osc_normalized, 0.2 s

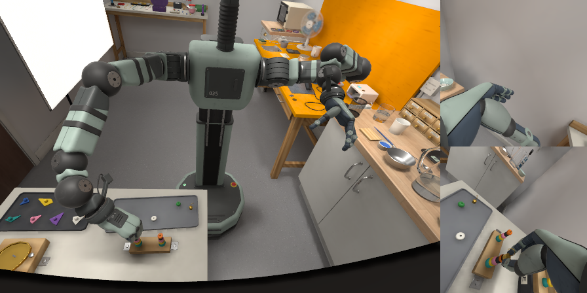R 598 -268 95, 0 0 -100, 32 95 0, 1, tips 12 29 105, 13 49 106, 6 37 56, -8 35 50. L 457 260 351, 60 -61 -52, -68 -73 8, 81, tips 13 10 103, 18 -89 104, 3 -89 105, -11 -90 102. Base. Camera 861 -95 682, -72 11 -68, 7 99 9

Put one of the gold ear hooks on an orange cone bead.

[-0.003, -0.001, -0.020, 0.000, 0.000, 0.000, 0.99, 0.000, 0.000, 0.000, 0.000, 0.000, 0.000, 0.000, 0.000, 0.000, 0.000, 0.000, 0.000, -0.002, 0.001, 0.001, 0.000, 0.000, 0.000, -1.00, 0.000, 0.000, 0.000, 0.000, 0.000, 0.000, 0.000, 0.000, 0.000, 0.000, 0.000, 0.000, 0.000, 0.000, 0.000]
